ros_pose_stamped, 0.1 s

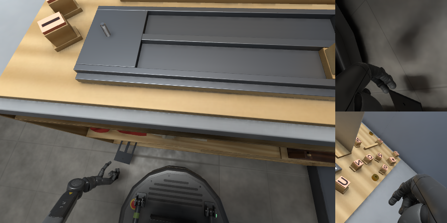R 407 -383 975, 20 6 -98, 96 20 20, 25, tips 15 19 125, 15 74 125, 6 43 74, -10 40 66, -22 39 60. L 218 382 140, 80 -16 -58, 57 50 65, 52, tips 15 -13 124, 24 -80 125, 7 -81 125, -10 -40 66, -21 -39 60. Base. Head 7 42. Camera 304 9 1006, 32 9 -94, 11 -99 -6
right_pose: {position: {x: 0.4071, y: -0.3835, z: 0.9753}, orientation: {x: 0.625, y: 0.774, z: 0.085, w: 0.058}}
right_gripper: {position: 0.0250}
right_thumb: {thumb_x: 0.0148, thumb_y: 0.0188, thumb_z: 0.1246}
right_index: {index_x: 0.0152, index_y: 0.0743, index_z: 0.1253}
right_middle: {middle_x: 0.0064, middle_y: 0.0433, middle_z: 0.0737}
right_ring: {ring_x: -0.0101, ring_y: 0.0401, ring_z: 0.0659}
right_little: {little_x: -0.0216, little_y: 0.0392, little_z: 0.0597}
left_pose: {position: {x: 0.2177, y: 0.3823, z: 0.1404}, orientation: {x: 0.472, y: 0.752, z: 0.161, w: 0.431}}
left_gripper: {position: 0.0518}
left_thumb: {thumb_x: 0.0148, thumb_y: -0.0135, thumb_z: 0.1240}
left_index: {index_x: 0.0239, index_y: -0.0799, index_z: 0.1255}
left_middle: {middle_x: 0.0065, middle_y: -0.0807, middle_z: 0.1254}
left_ring: {ring_x: -0.0099, ring_y: -0.0400, ring_z: 0.0664}
left_little: {little_x: -0.0210, little_y: -0.0387, little_z: 0.0597}
base: {forward: 0.0000, left: 0.0000, turn_left: 0.000}
head: {pan: 0.120, tilt: 0.739}

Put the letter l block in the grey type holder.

right_pose: {position: {x: 0.4070, y: -0.3834, z: 0.9754}, orientation: {x: 0.625, y: 0.774, z: 0.085, w: 0.058}}
right_gripper: {position: 0.0251}
right_thumb: {thumb_x: 0.0150, thumb_y: 0.0192, thumb_z: 0.1246}
right_index: {index_x: 0.0151, index_y: 0.0736, index_z: 0.1255}
right_middle: {middle_x: 0.0064, middle_y: 0.0433, middle_z: 0.0738}
right_ring: {ring_x: -0.0102, ring_y: 0.0408, ring_z: 0.0651}
right_little: {little_x: -0.0214, little_y: 0.0390, little_z: 0.0592}
left_pose: {position: {x: 0.2210, y: 0.3828, z: 0.1414}, orientation: {x: 0.466, y: 0.754, z: 0.167, w: 0.432}}
left_gripper: {position: 0.0436}
left_thumb: {thumb_x: 0.0148, thumb_y: -0.0190, thumb_z: 0.1240}
left_index: {index_x: 0.0239, index_y: -0.0739, index_z: 0.1255}
left_middle: {middle_x: 0.0065, middle_y: -0.0747, middle_z: 0.1254}
left_ring: {ring_x: -0.0099, ring_y: -0.0400, ring_z: 0.0663}
left_little: {little_x: -0.0207, little_y: -0.0387, little_z: 0.0597}
